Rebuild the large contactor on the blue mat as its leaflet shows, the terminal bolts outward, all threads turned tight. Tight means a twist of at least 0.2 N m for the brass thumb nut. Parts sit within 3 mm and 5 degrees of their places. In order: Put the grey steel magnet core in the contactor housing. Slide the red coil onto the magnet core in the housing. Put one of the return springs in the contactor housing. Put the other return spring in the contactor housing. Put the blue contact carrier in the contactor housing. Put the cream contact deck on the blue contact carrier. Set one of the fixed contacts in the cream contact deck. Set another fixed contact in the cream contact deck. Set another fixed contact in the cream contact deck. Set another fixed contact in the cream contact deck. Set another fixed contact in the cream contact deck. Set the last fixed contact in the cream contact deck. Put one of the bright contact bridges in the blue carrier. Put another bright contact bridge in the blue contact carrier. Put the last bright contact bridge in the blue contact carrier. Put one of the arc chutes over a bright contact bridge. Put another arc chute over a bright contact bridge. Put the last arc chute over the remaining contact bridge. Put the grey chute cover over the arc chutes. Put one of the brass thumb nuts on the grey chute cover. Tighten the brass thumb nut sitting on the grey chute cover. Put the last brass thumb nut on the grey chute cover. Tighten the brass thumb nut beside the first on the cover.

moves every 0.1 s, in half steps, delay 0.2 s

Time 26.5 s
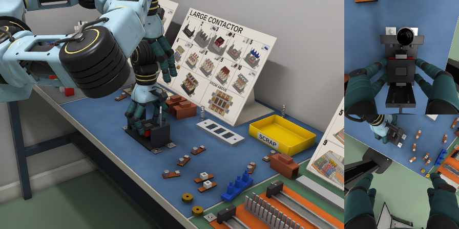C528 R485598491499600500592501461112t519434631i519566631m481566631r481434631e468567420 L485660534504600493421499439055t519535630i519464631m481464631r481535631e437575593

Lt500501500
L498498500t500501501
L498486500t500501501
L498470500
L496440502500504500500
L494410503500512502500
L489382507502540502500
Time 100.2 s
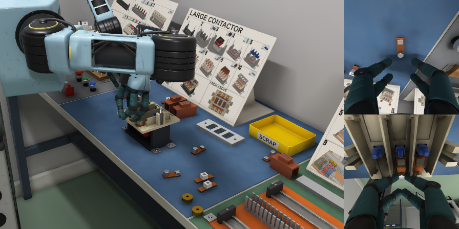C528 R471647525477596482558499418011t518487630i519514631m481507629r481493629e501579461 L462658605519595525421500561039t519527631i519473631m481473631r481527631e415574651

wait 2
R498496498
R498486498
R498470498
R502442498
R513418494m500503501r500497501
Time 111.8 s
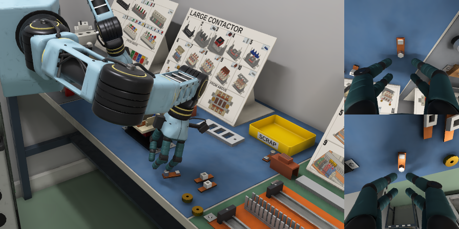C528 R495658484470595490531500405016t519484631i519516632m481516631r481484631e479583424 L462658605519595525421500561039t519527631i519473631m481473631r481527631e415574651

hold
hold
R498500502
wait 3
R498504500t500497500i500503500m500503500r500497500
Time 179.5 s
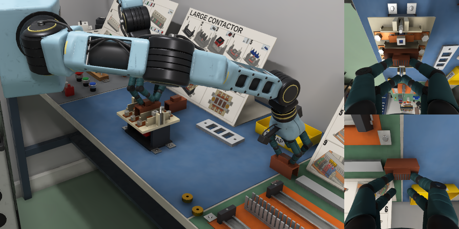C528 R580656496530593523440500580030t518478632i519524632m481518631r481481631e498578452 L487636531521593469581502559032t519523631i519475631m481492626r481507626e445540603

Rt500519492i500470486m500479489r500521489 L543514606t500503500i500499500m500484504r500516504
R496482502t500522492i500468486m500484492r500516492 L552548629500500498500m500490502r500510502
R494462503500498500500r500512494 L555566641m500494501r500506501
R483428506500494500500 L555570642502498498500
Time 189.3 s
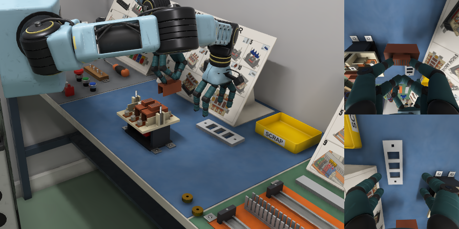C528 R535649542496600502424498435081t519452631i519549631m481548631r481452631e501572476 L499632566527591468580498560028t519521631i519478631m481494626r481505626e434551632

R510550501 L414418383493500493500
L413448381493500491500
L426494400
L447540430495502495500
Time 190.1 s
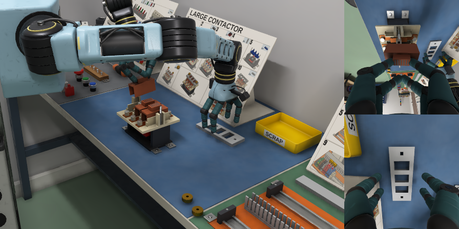C528 R539660542500600500425500434081t519452631i519549631m481548631r481452631e502577481 L481625539534587464580494560028t519521631i519478631m481494626r481505626e433533615

hold
L496504498
hold
hold
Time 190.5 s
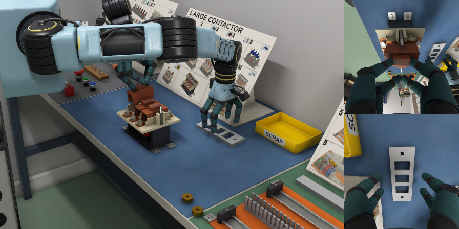C528 R539660542500600500425500434081t519452631i519549631m481548631r481452631e502577481 L480628539533587463580495560028t519521631i519478631m481494626r481505626e434533613

hold
L498502500
L500506500500500502500
L500510500
L500510500498500502500
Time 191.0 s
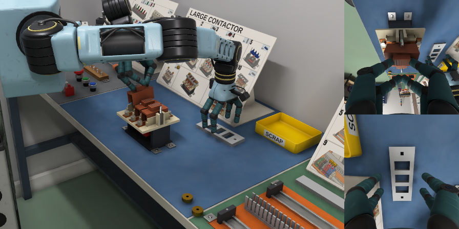C528 R539660542500600500425500434081t519452631i519549631m481548631r481452631e502577481 L480629539533587463580495560028t519521631i519478631m481494626r481505626e434533613

L500510500
L498506500
L496504502
L494504503
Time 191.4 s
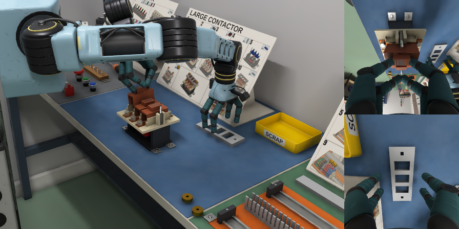C528 R539660542500600500425500434081t519452631i519549631m481548631r481452631e502577481 L481630539532587463580496560028t519521631i519478631m481494626r481505626e435534613

L496504500502500500500
L500506498506500503500
L503508494511500507500e516508484
L505510491515500510500e524512479
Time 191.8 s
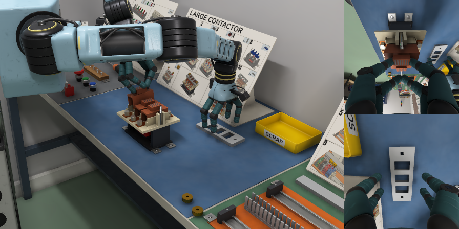C528 R539660542500600500425500434081t519452631i519549631m481548631r481452631e502577481 L481631539532587464580496560028t519521631i519478631m481494626r481505626e436535612

L505510489516500512500e525514477
L503510490513500511500
L499510492
L498510496504500504500
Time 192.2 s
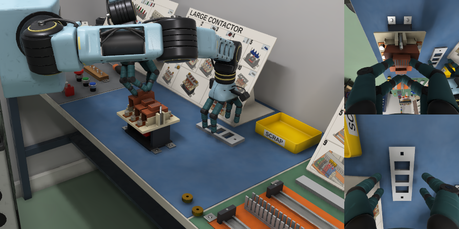C528 R539660542500600500425500434081t519452631i519549631m481548631r481452631e502577481 L482633538527592471580496560028t519521631i519478631m481494626r481505626e439536609

L496506496
L496506498500500502500
L498508500496500504500
L502510502495500507500
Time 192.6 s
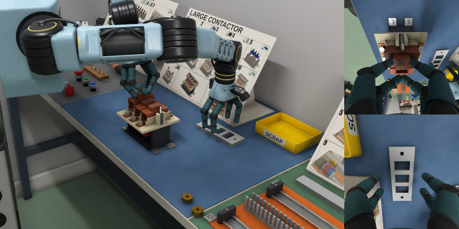C528 R539660542500600500425500434081t519452631i519549631m481548631r481452631e502577481 L481634537525593472580496560028t519521631i519478631m481494626r481505626e441537607

L502512504495500507500
L502510504
L498510502
L498508500498500502500
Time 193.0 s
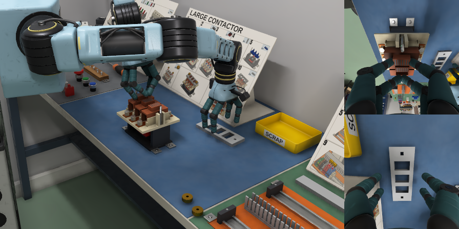C528 R539660542500600500425500434081t519452631i519549631m481548631r481452631e502577481 L482636538522593470580500560028t519521631i519478631m481494626r481505626e442540609

L498506500
L498504500
L498502502500500500500
hold
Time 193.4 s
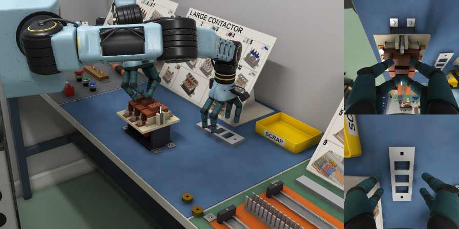C528 R539660542500600500425500434081t519452631i519549631m481548631r481452631e502577481 L482637538521593469580501560028t519521631i519478631m481494626r481505626e443541610

hold
hold
R498518500t500505500i500495500m500495500r500505500 Lt500490497i500517494m500506497r500494497
R498534500 L496498500t500499500i500499500m500501500r500501500
R498542500t500505500i500495500m500495500 L496488500t500502500i500498500m500498500r500502500
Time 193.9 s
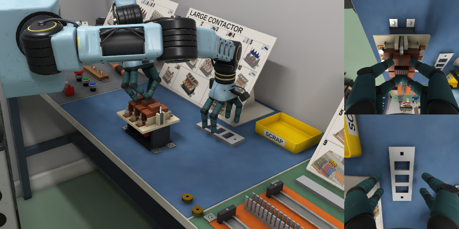C528 R539660542500600500425500434079t519452631i519548631m481548631r481452631e502577481 L482637538521593470580501560028t519522631i519478631m481494626r481506626e443541610

R498538500t500505500i500495500m500495500r500505500 L496472502t500504500i500496500m500496500r500504500
R496526498t500505500i500495500m500495500r500505500 L497450512502500502500t500510500i500492500m500485502r500514502
Rt500505500i500495500m500495500r500505500 L498436530504500504500t500510500m500482504r500517504
R496504500t500505500i500495500m500495500r500505500 L499446573513500509500t500504500i500497500m500483504r500517504
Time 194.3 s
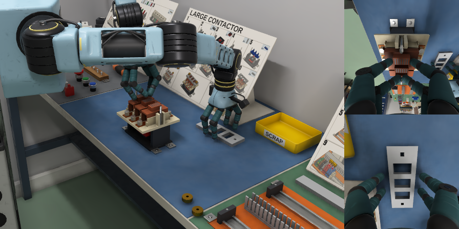C528 R539666542500600500425500434067t519459631i519542631m481542631r481458631e502581482 L482634538521593470580501560037t519526631i519473631m481489627r481511627e441540611

Rt500505500i500495500m500495500r500505500 L499466613520500514500m500488503r500512503
Rt500505500i500495500m500495500r500505500 L499490645524500517500
Rt500505500i500495500m500495500r500505500 L499502661526500519500m500496501r500504501
Rt500505500i500495500m500495500r500505500 L497508663529500521500
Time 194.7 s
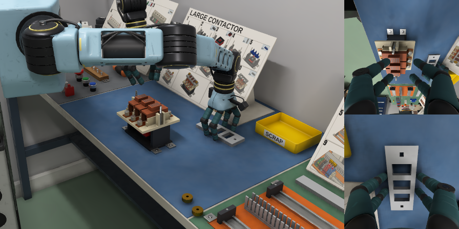C528 R539667542500600500425500434056t519465631i519537631m481536631r481463631e502581482 L482628553516596478580501560045t519531631i519469631m481473631r481527631e435541622

Rt499500500i500499500m500499500r500505500 L497510659529500521500m500498500r500502500
Rt500505499i500492499m500492499r500508499 L497510643526500519500
R498496498t500516497i500476495m500476495r500524495 L498508623524500515500e478526537
R498482498t500526492i500462487m500462487r500537487 L497508593520500512500e487524528
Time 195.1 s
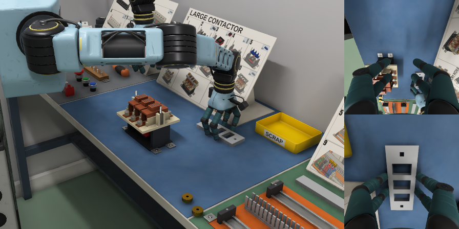C528 R539667543500600500425500434053t518466631i519535631m481535631r481466631e502581482 L482629578506599491580501560045t519531631i519470631m481470631r481530631e428544632

R496460498t500528491i500459484m500459484r500541484 L498506567515500508500
R481420496500502500500 L499504540
R461386493t500526492e496428466
R424370485500504500500e490410447
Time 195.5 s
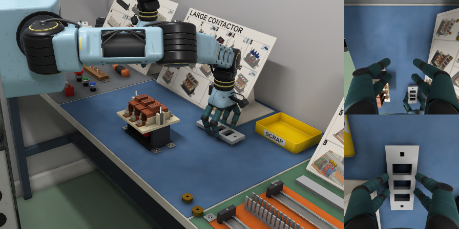C528 R538662543500600500425500434049t519468630i519534631m481533631r481468631e502578481 L482630590500600499580500560045t519531631i519470631m481470631r481530631e426547636

R387374481500504500500
R354392477498506500500
R334410473
R323424471498506502500
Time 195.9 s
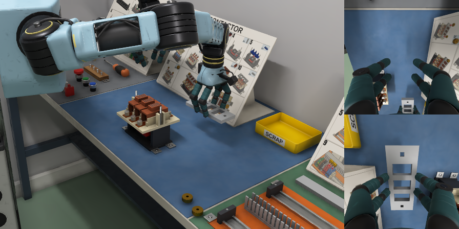C528 R524643541501600501423501436049t519468630i519534631m481533631r481468631e500564471 L482630591500600500580500560045t519531631i519470631m481470631r481530631e426547636

R323434471498506502500
R336444473e474450469
R356460475498504502500e480458482
R399488482e489476495
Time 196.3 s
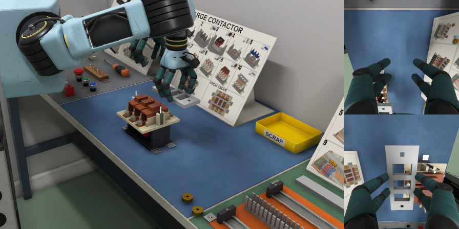C528 R498632537502600501421502439049t519468630i519534631m481533631r481468631e495555463 L482630591500600500580500560045t519531631i519470631m481470631r481530631e426547636

R438514489498502504500e498494504
R471522493
hold
hold
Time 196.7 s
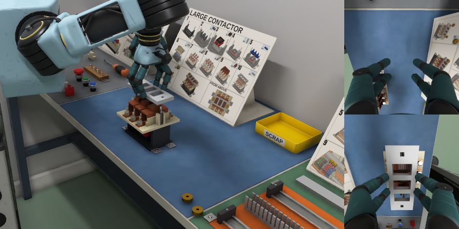C528 R485632535501600500420500439049t519468630i519534631m481533631r481468631e494552463 L482630591500600500580500560045t519531631i519470631m481470631r481530631e426547636

R496500498
L496498498
hold
hold
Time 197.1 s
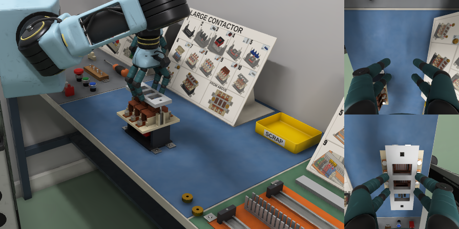C528 R485633534500600500420500439049t519468630i519534631m481533631r481468631e494552463 L482630591500600500580500560045t519531631i519470631m481470631r481530631e426547636

R500504500
R500508500500500502500
R500512500
R500512500
R498512498
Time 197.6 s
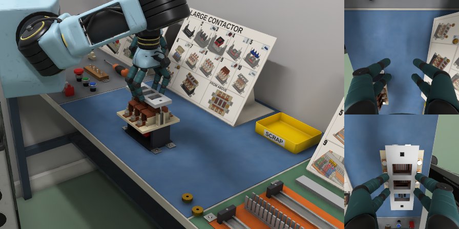C528 R485633535499600500420499440049t519468630i519534631m481533631r481468631e495553463 L482630591500600500580500560045t519531631i519470631m481470631r481530631e426547636

R498514498
R498514498
R498514500
R498514500
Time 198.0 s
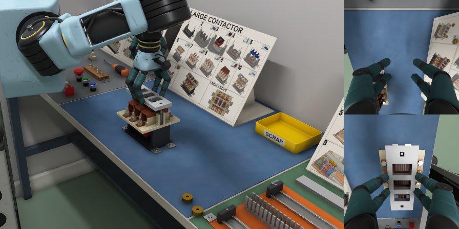C528 R485636535499600500420499439049t519468630i519534631m481533631r481468631e495554464 L482630591500600500580500560045t519531631i519470631m481470631r481530631e426547636

R498514500
R498514498
R500514498
R500512498
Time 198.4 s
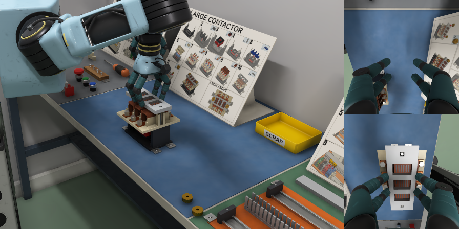C528 R485638535499600500420499439049t519468630i519534631m481533631r481468631e496555464 L482630591500600500580500560045t519531631i519470631m481470631r481530631e426547636

hold
hold
R498502500
hold
